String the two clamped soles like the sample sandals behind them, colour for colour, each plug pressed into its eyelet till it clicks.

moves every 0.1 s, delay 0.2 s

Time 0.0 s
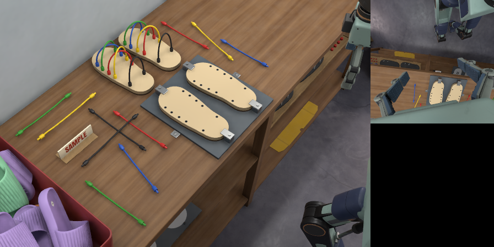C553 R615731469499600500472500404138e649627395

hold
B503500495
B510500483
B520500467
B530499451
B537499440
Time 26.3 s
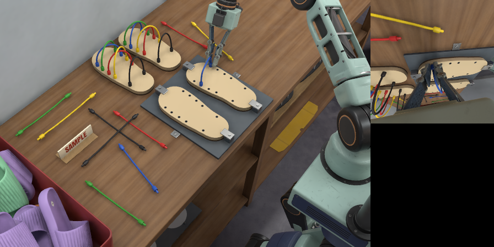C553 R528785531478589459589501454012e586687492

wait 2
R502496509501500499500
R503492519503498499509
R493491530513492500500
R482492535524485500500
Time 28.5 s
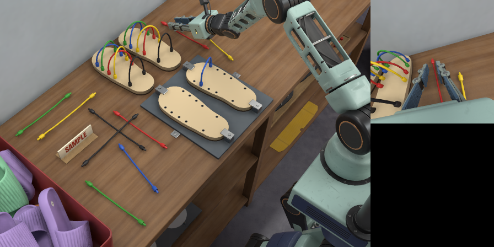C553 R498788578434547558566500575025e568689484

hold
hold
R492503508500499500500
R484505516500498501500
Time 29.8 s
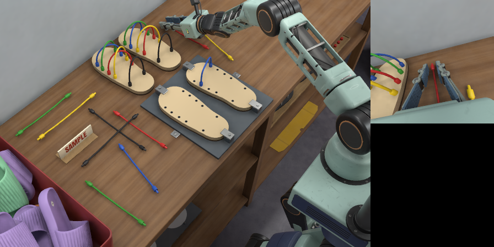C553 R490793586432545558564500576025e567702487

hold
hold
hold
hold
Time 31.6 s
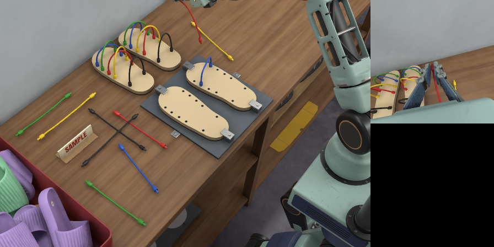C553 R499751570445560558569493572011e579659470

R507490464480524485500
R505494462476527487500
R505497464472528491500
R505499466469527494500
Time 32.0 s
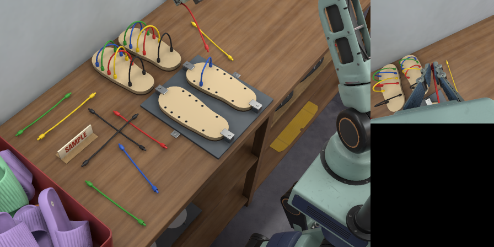C553 R502745557478581554585489552011e582656469

R507501468468527497500
R507503467469527500500
R510505463474530502500
R512506459480533503500
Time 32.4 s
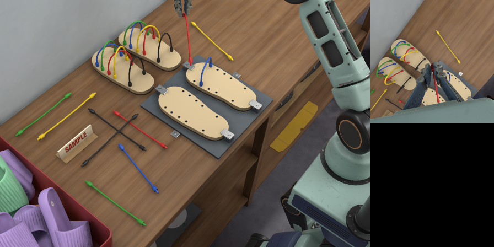C553 R504744542501598517598495519011e571669475

R513507457489534503500
R513510455496534502500
R514514453499535501500
R515519451500537500500
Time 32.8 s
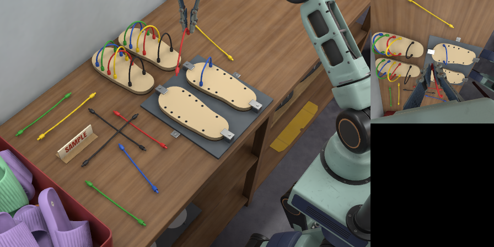C553 R509747525497599488596499473011e577667477

R516527449499535500500
R516535450499529500500
R516540456495519505500
R514540465489508514500
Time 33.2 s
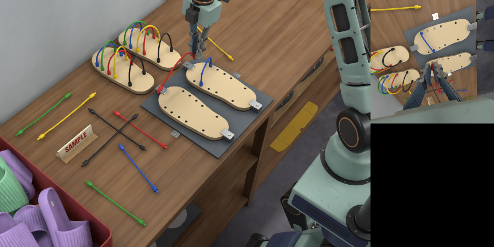C553 R515755504491599491570500428011e586650464

R512537475487502519500e540514531
R509533484488500519500
R504524491491500513500
R501518495495500507500
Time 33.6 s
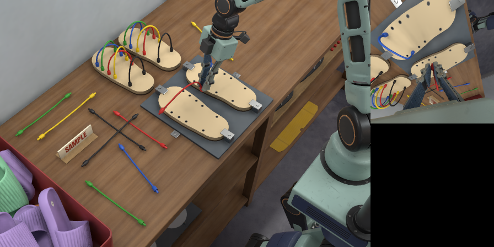C553 R521772489473595482555500417011e596649467

R500512498
hold
hold
hold
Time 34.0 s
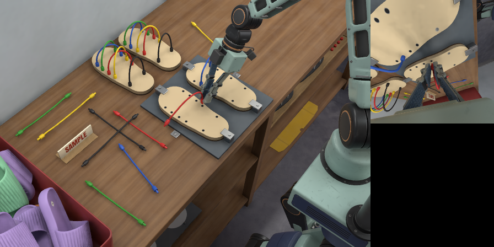C553 R522780486461588474555500416011e604656476

hold
R500500500
hold
hold
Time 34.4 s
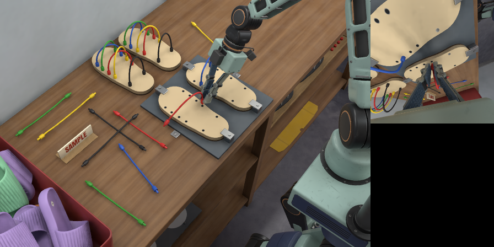C553 R522780487461589474555500416011e604656476

hold
hold
hold
hold
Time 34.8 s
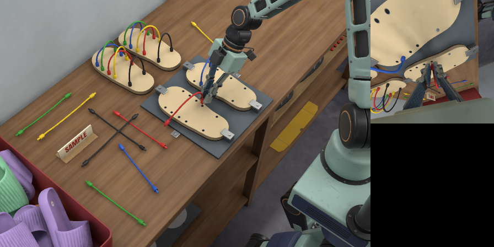C553 R522780487461589474555500416011e604656476

hold
hold
hold
hold
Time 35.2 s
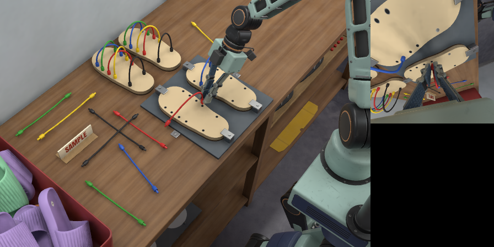C553 R522780487461589474555500417011e604656476

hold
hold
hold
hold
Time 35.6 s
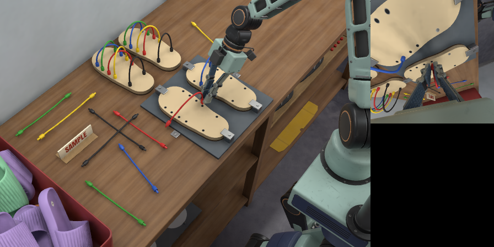C553 R522780487461589474555500417011e604656476

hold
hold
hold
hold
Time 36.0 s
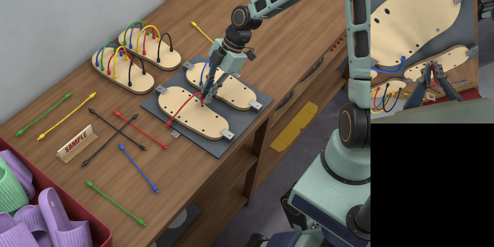C553 R522780487461589474555500417011e604656476

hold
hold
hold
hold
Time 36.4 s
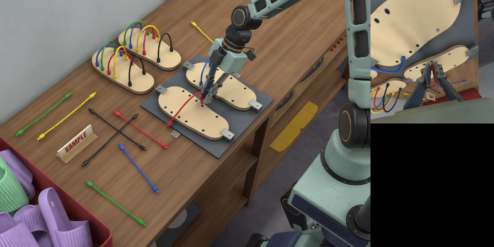C553 R522780487461589474555500417011e604656476

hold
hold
R500501500
R500503500
R500504500499500501500
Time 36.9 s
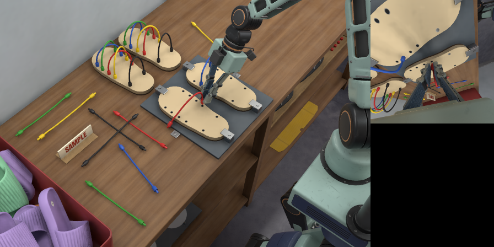C553 R522780487461589474555500417011e604656476

R500505500
R501505500
R501505500
R500505500
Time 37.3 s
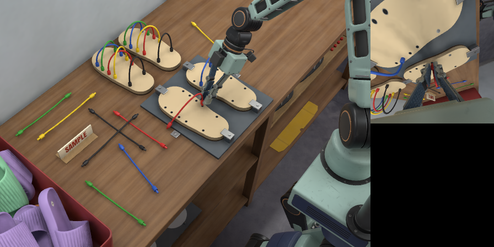C553 R522782487461588474555500417011e605658478

R500506500
R501507499
R501507499
R501509499
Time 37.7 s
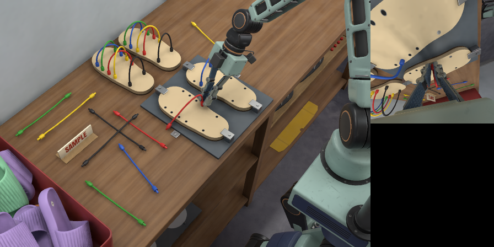C553 R522784487460588474555500417011e605659479

R501510499
R501512498
R502512498
R502512498
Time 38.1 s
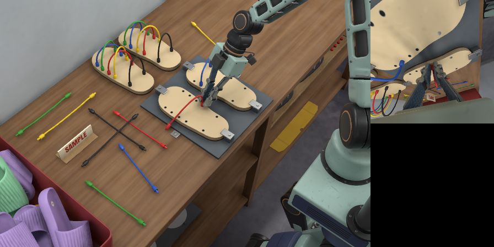C553 R522785487459587474555500416011e605660480

R502513498
R502512498
R500501500500500499500
hold
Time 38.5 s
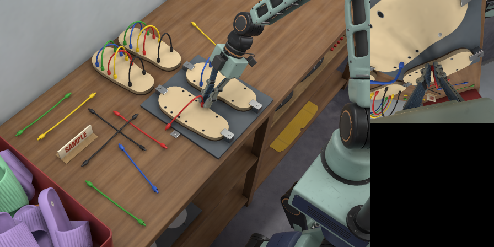C553 R522786487459587474555501416011e606661481

hold
hold
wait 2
R500500499501499498510
R501500499501499498505
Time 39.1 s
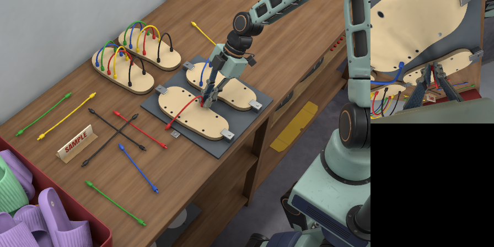C553 R522786487459587474555500416011e605661480

hold
R500501499
hold
hold
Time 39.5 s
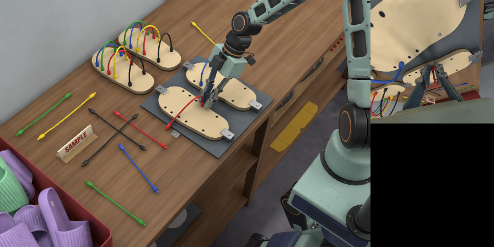C553 R523786487461588474555500417016e604660480

R504486502499502500500
R508471505497507498509
R504464503493520493500
R495467497488534488500
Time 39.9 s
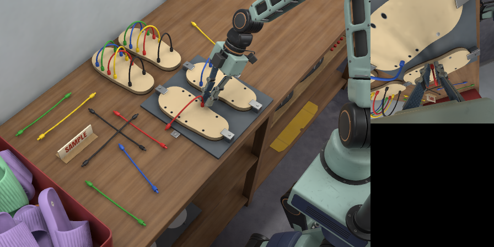C553 R524782487461588474553499415016e605659478

R489474494485541486500
R488480493484543486500
R487485492484545486500
R485489491485545487500
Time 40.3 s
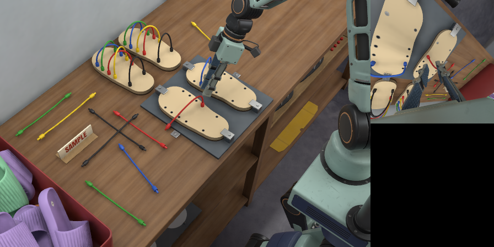C553 R522769486464590476505476403025e601647466

R483493490486545487500
R482497489486545487500
R482500489487546487500
R483503489487546487500
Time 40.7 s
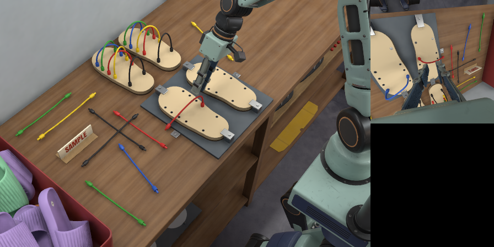C553 R515765482467592478440462430025e591643457

R483506489487546488500
R483508490488546489500
R483508490489546489500
R484508489489546489500
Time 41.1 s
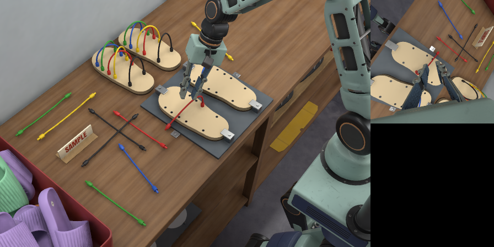C553 R508766477470594481405469493025e581642450

R483510489489546490500
R482511489490545490500
R482515488492539491500
R482519489494531494500
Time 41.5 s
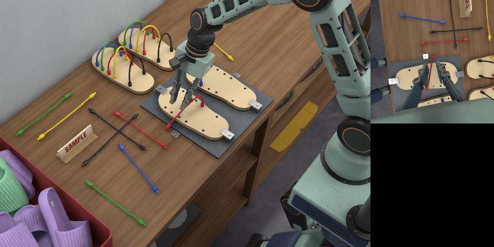C553 R500771472474595483420488559025e571644444

R489521493496519497500
R495518497
R499510499500501500500
R500503500
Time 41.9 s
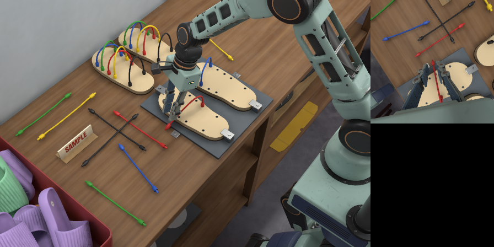C553 R494779468476596485447500585025e561649440

hold
hold
R499512499499500502500
R498523499498499503500
R497525499
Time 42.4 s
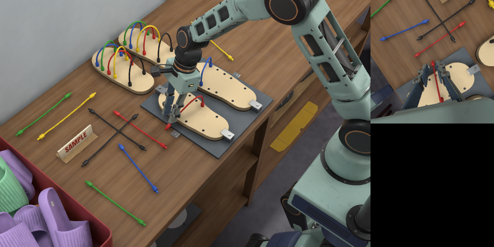C553 R494780468476596485447500585025e560650441

R496518498
R497510498500500501500
R499504499
hold
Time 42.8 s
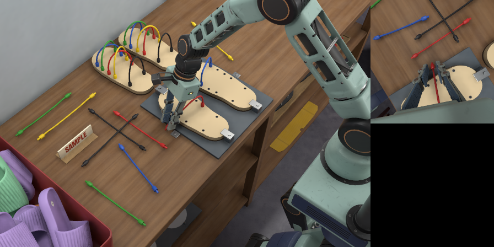C553 R493789467474595483447500585025e557655446

hold
R500499500500500500475
hold
R500500500
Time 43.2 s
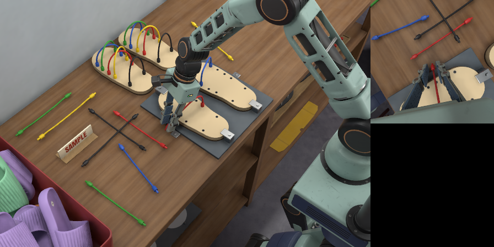C553 R493790467473595483447500585025e557656447

hold
hold
hold
hold
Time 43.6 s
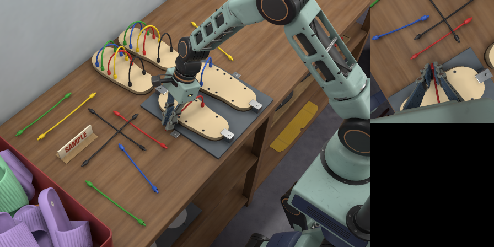C553 R493790467473595483447500585011e557656447

hold
R503489502501500499500
R505478503504500495500
R505476502510498486500e491490465
R503481502517497475500e474502450
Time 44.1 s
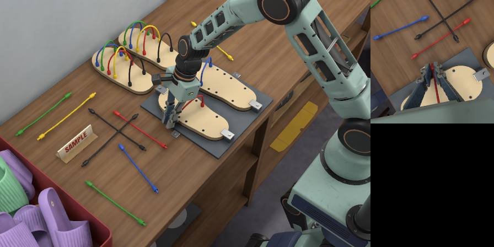C553 R493787468474595484447500585011e557654446

R502484503522498468500
R502486503524498467500
R504492505522497470500
R507500506517498475500
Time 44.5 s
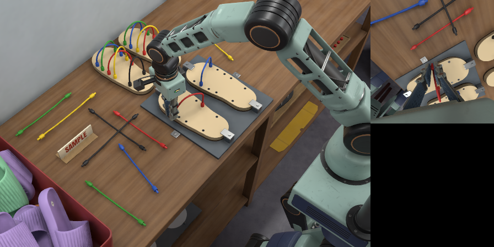C553 R495779468510599507443500582011e549655428

R507507505510499485500
R504511503
R503508502
hold
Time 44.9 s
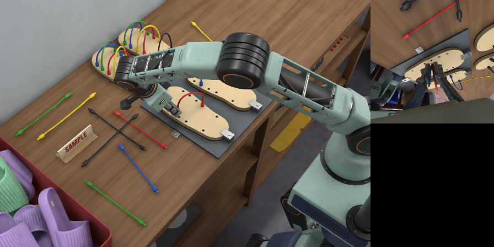C553 R498780470538589527441501581011e535669414

R500500499
hold
hold
R500502499
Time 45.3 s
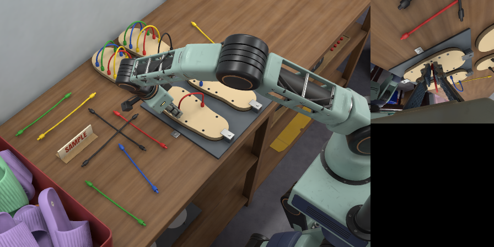C553 R498782470538589527441501581011e534670414

R500504499
R500505499
R499504500501500500500
R499504500
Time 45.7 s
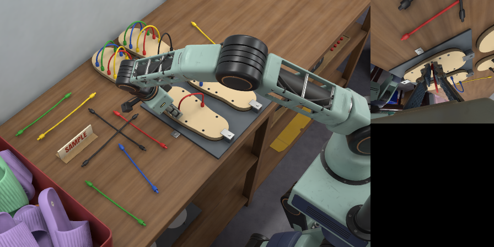C553 R498783470538589527441501581011e534671414

R500505500
R500505500
R500506500
R500507500
